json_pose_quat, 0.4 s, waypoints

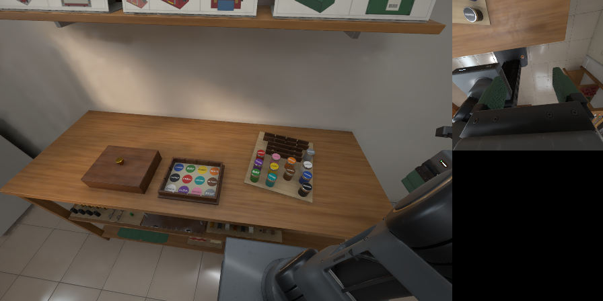R 289 -298 1198, 0 0 -100, 3 -100 0, 83. Base. Camera 17 177 1569, 66 8 -75, 13 -99 0
{"arm": {"position": [0.289, -0.298, 1.198], "rotation": [0.000, 1.000, 0.017, 0.000], "gripper": 0.083}, "base": [0.000, 0.000, 0.000]}

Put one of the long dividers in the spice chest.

{"arm": {"position": [0.375, -0.253, 1.171], "rotation": [-0.003, 0.989, 0.146, 0.013], "gripper": 0.025}, "base": [0.000, 0.000, -0.001]}
